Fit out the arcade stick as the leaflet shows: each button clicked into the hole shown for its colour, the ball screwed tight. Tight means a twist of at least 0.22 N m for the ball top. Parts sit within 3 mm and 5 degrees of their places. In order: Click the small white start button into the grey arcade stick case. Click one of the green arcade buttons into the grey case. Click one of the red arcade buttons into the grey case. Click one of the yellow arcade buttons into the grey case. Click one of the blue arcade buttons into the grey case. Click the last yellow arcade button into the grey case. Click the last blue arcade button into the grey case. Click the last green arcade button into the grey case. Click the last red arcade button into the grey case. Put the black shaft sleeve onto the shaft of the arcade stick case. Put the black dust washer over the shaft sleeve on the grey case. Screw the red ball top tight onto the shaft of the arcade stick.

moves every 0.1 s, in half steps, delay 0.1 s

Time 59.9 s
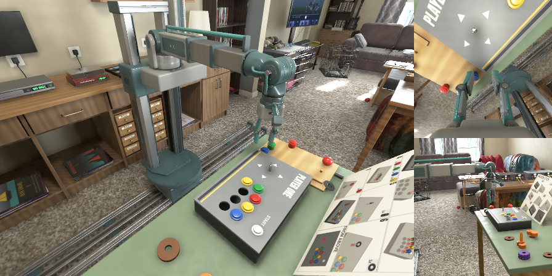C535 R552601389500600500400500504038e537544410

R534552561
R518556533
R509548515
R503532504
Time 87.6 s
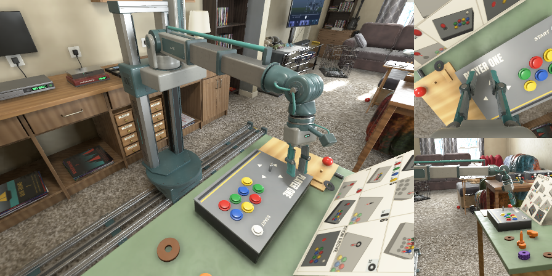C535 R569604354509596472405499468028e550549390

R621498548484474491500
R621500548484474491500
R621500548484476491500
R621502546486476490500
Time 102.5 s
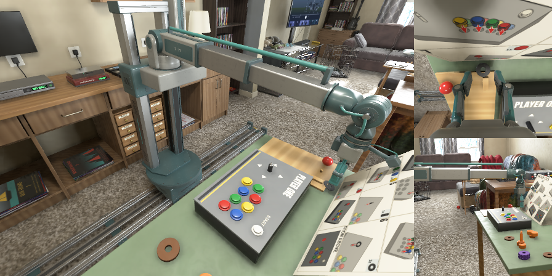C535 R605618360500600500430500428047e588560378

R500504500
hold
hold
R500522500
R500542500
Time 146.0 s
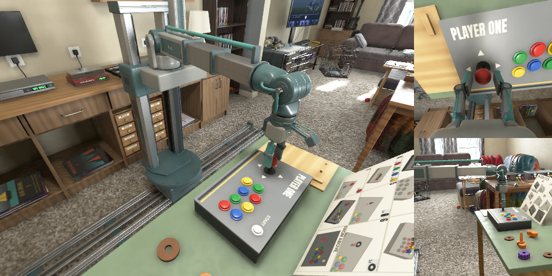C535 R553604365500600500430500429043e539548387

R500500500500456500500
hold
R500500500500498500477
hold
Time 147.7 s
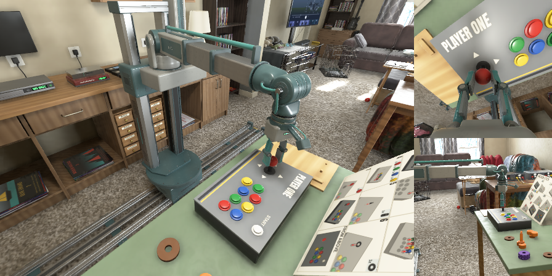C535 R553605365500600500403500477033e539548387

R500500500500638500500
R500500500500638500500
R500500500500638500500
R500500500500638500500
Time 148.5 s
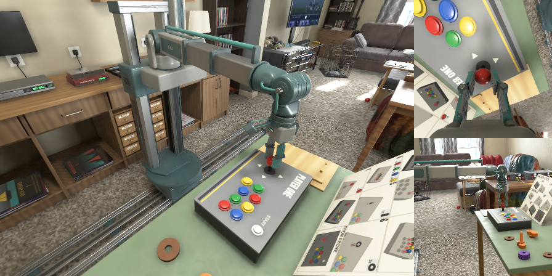C535 R553605365500600500486500599033e539548387

hold
R500500498500518500500
hold
hold
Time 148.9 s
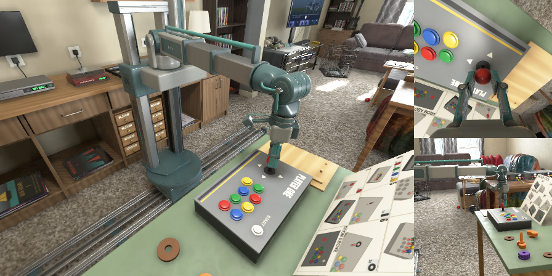C535 R553605365500600500524500597033e539548387

R500500500500504500519
hold
hold
R500500500
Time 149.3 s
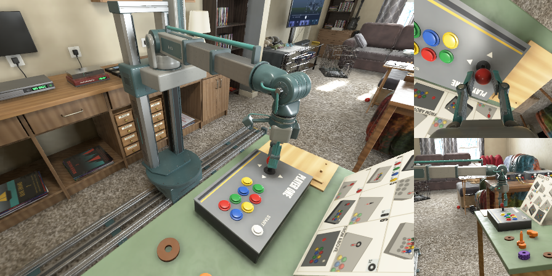C535 R553605365500600500526500597041e539548387

hold
hold
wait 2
R500478500
R500452500
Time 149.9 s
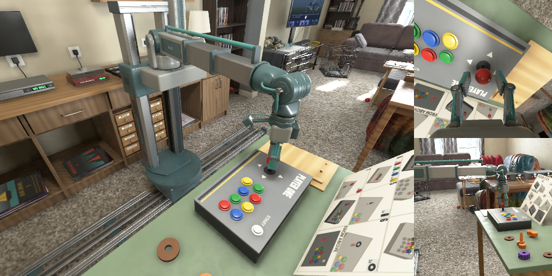C535 R553605365500600500527500596052e539548387

R498422502
R494404509
R483400528
R470404546
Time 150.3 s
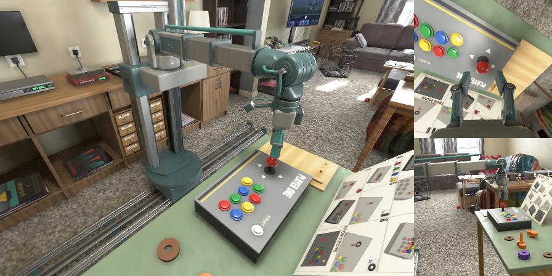C535 R552591366500600500527500596052e539538387

R460424567
R453446574
R458470567
R469486551
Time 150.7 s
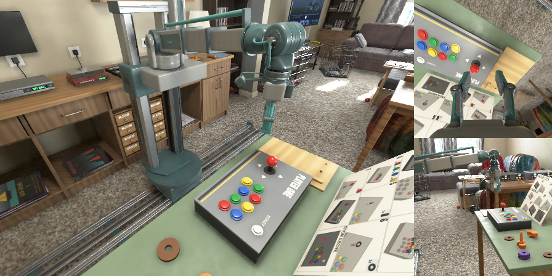C535 R545578377500600499527501596052e533526397

R483494528
hold
R498500502
hold
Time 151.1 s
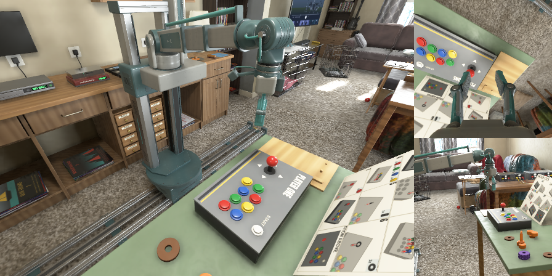C535 R542577382500600499527501596052e529524404

hold
hold
hold
hold
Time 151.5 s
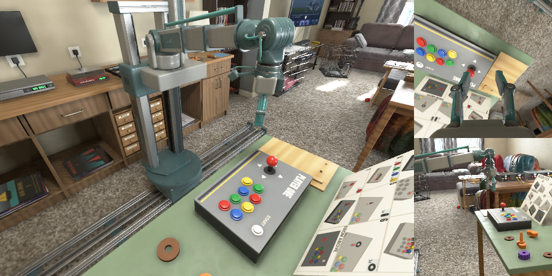C535 R542577382500600500527500596052e529524403

hold
hold
hold
hold
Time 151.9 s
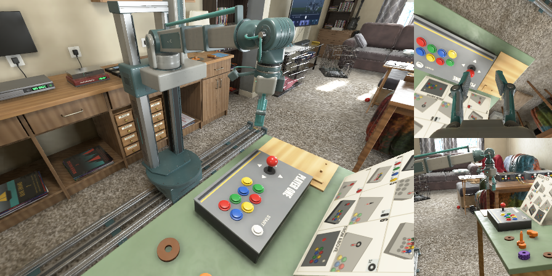C535 R542577382500600500527500596052e529524403

done
